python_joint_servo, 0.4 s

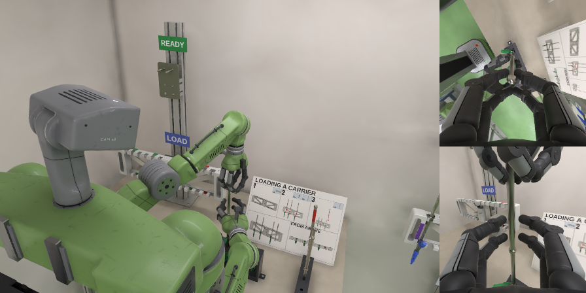R joints 3 -16 28 103 72 -48 50, 609 -84 321, 85 53 0, 53 -85 1, 19, tips 18 -18 147, 18 18 147, -18 17 146, -18 -17 147. L joints -29 67 36 14 70 -159 -108, 606 -98 408, 0 0 -100, 89 -45 0, 6, tips 19 9 146, 18 -13 146, -18 -5 145, -18 6 145. Torso joints 821. Base. Camera -274 -407 1056, 82 34 -46, 39 -92 2
right.servo_j([0.056, -0.285, 0.483, 1.802, 1.264, -0.846, 0.879])
right.gripper.move(0.019)
right.move_thumb(0.018, -0.018, 0.147)
right.move_index(0.018, 0.018, 0.147)
right.move_middle(-0.018, 0.017, 0.146)
right.move_ring(-0.018, -0.017, 0.147)
left.servo_j([-0.512, 1.172, 0.628, 0.241, 1.219, -2.776, -1.876])
left.gripper.move(0.006)
left.move_thumb(0.019, 0.009, 0.146)
left.move_index(0.018, -0.013, 0.146)
left.move_middle(-0.018, -0.005, 0.145)
left.move_ring(-0.018, 0.006, 0.145)
torso.move(0.821)
base.move(0.000, 0.000, 0.000)

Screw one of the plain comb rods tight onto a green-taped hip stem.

right.servo_j([0.056, -0.288, 0.490, 1.797, 1.264, -0.846, 0.879])
right.move_middle(-0.018, 0.018, 0.146)
right.move_ring(-0.018, -0.017, 0.146)
left.servo_j([-0.504, 1.089, 0.743, 0.236, 1.322, -2.887, -2.534])
left.gripper.move(0.000)
left.move_thumb(0.019, -0.002, 0.141)
left.move_index(0.018, 0.003, 0.139)
left.move_middle(-0.018, 0.009, 0.138)
left.move_ring(-0.018, -0.008, 0.139)
